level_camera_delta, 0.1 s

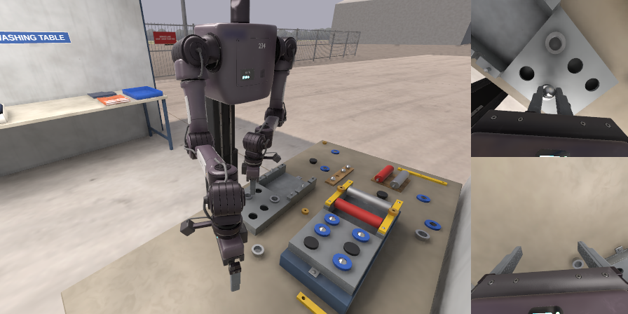R -20 498 353, 0 100 0, -28 0 96, 110. L 68 536 710, 1 100 0, -12 0 -99, 23. Base. Camera 619, 0 48 88, 100 0 0

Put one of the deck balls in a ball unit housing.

R500500500500500500500 L484501505500505500490 B500500500
